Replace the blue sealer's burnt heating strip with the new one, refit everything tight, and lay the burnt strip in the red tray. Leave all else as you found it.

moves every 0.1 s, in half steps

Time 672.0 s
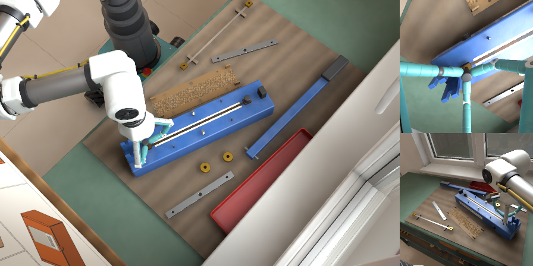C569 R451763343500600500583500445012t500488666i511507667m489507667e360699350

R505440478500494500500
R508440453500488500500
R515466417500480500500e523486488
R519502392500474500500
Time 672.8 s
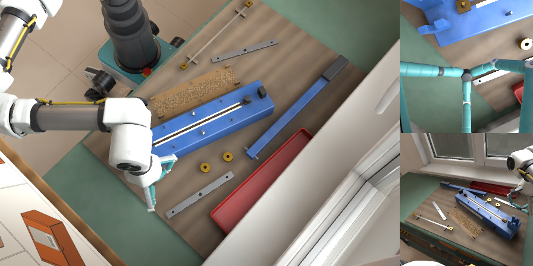C569 R456768316500600501593501464012t500488666i511507666m489507666e368698346

R505612456498490500500i486491491m514491491
R503594478496494499500
R502566492
R500542500t500509496i488492493m512493493
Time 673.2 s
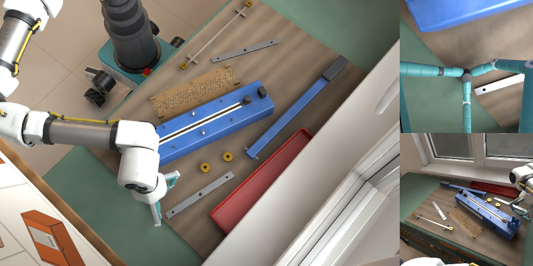C569 R457783311500600500595500467012t500488666i511507666m489507666e371702345

R500520502t500507497i490493494m509494494
R499508504
R499500504
hold
hold
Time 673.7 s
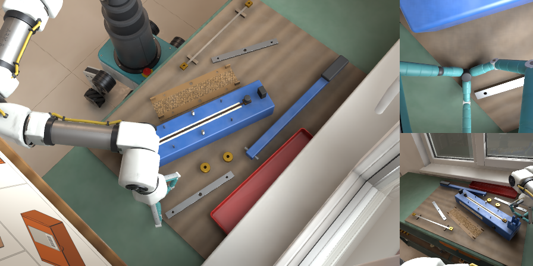C569 R457786311500600500595500467012t500488667i511507667m489507666e371703345

Rt500504498i495497497m505497497
Rt500500499i499500500m501500500
Rt500499500i501500500m499500500
Rt500498500i501501500m498501500
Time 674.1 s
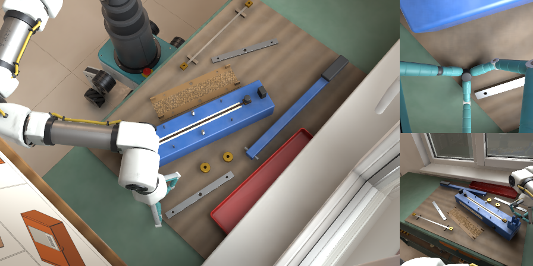C569 R457786311500600500595500467015t500486667i512507667m489507667e371703345

Rt500498500i502501500m498501500
Rt500497500i502501500m498501500
Rt500494500i506503500m495503500
Rm495503500
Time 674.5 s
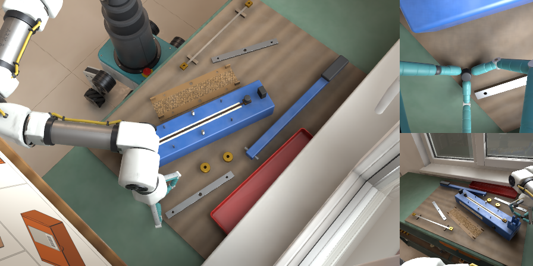C569 R457785311500600499595500467022t500482667i515509667m486509667e371703345

R500494502
R499478504
R503458507500498500500e500486500
R521436525500492500500
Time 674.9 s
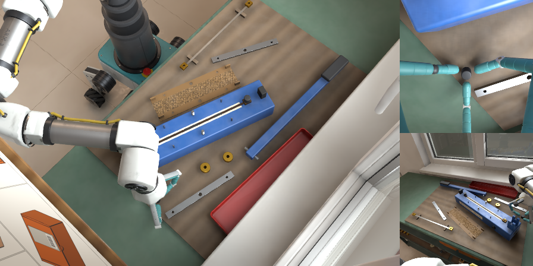C569 R457783311500600499595500468030t500479667i519511667m482511667e371702346

R545424550500484500500
R570422576500474500500
R585430593500468500500
R595438604500464500500
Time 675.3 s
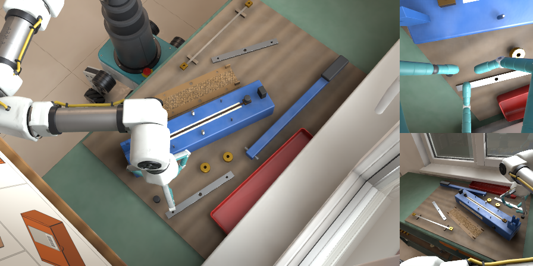C569 R466771321501600499598499479030t500479667i519511667m482511667e376699344

R600448609502462500500e581476486
R601454611502462500500e590474488
R603460612500462500500e598474492
R602466615500460500500e605482495
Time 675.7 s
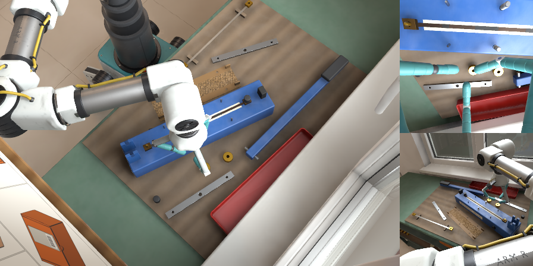C569 R483763339500600500600500501030t500479667i519511667m482511667e391695342

R604470616500460500500e608480500
R604474616502460500500
R605478614500462500500
R603486614500462500500
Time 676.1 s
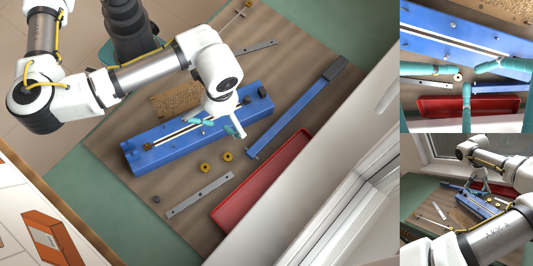C569 R500759358500600500597500524030t500479667i519511667m482511667e410691343

R599496611500462498500e614492524
R581508591500468498500
R560518566500476498500
R533516538
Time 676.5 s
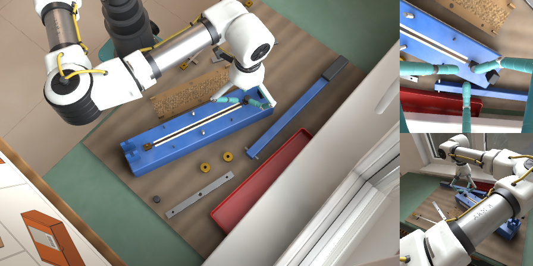C569 R515760373500600499591500542030t500479667i519511667m482511667e427690347

R514510519
hold
hold
hold
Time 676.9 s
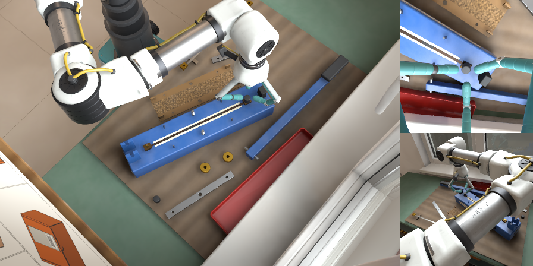C569 R517761376500600500590500544030t500479667i519511667m482511667e429691347

R500510500
R500524500
R500534502
R500534502
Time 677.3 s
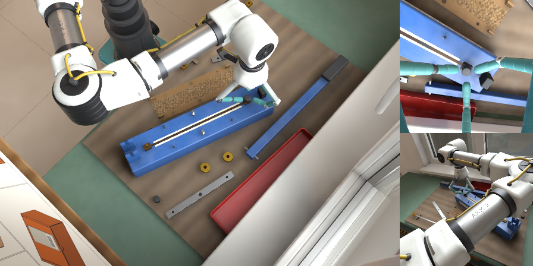C569 R517765375500600500590500544030t500479667i519511667m482511667e429693347

R499522504
R500510502500500500500
hold
Rt500503500i498499500m502499500
